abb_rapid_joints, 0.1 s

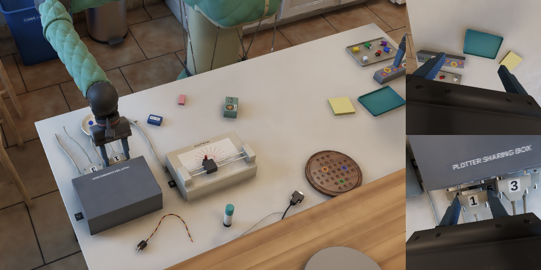R joints 105 92 -104 96 88 -71 5, 664 -792 64, 34 -1 -94, -1 -100 0, 54. L joints 100 46 -87 101 98 -98 56, 781 216 201, 0 0 -100, 0 -100 0, 110. Torso joints 443. Camera 1605 -1053 1283, -57 33 -75, 46 89 5
T_ROB_R: MoveAbsJ [104.6,92.4,-103.7,96.2,87.5,-70.6,4.9], vmax, fine, tool0;
T_ROB_R: g_MoveTo 53.9;
T_ROB_L: MoveAbsJ [99.8,46.0,-86.9,101.0,98.5,-98.4,55.8], vmax, fine, tool0;
T_ROB_L: g_MoveTo 110.0;
Set_torso [443.4];

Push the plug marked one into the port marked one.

T_ROB_R: MoveAbsJ [104.5,91.9,-103.6,95.7,87.6,-70.5,5.0], vmax, fine, tool0;
T_ROB_R: g_MoveTo 44.2;
T_ROB_L: MoveAbsJ [99.9,46.1,-86.9,101.1,98.5,-98.4,55.9], vmax, fine, tool0;
